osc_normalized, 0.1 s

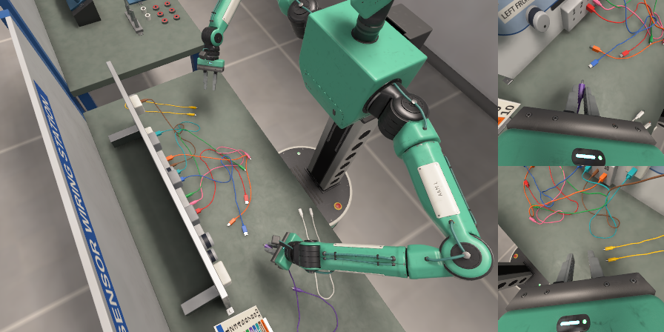R 401 -411 179, 35 45 -82, 79 -62 -1, 27. L 530 324 143, 28 -50 -82, -87 -49 0, 12. Base. Camera 754 497 1216, -26 -40 -88, -87 49 3

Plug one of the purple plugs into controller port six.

[0.000, 0.000, 0.000, 0.000, 0.000, 0.000, 0.50, 0.011, -0.139, 0.009, 0.001, -0.003, 0.084, 1.00, 0.000, 0.000, 0.000]
